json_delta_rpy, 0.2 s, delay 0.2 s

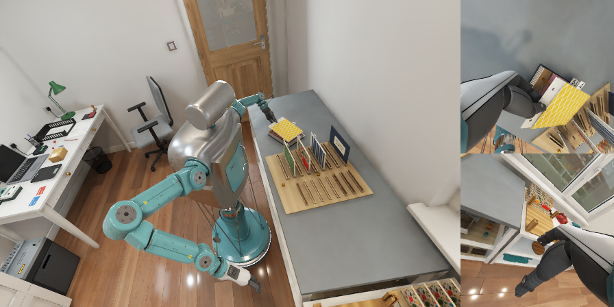R 322 -467 163, 0 0 -100, 100 0 0, 96, tips 15 -12 123, 21 106 124, 4 106 125. L 175 602 80, 69 -71 -12, 0 -17 99, 0, tips 17 -41 124, 21 -52 125, 5 -51 125. Base. Camera 549 -661 1076, -40 61 -68, 91 37 -20

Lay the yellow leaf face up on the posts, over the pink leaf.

{"left": {"position": {"x": -0.4, "y": 0.0, "z": -4.4}, "middle": {"middle_x": 0.0, "middle_y": -2.2, "middle_z": 1.6}}}
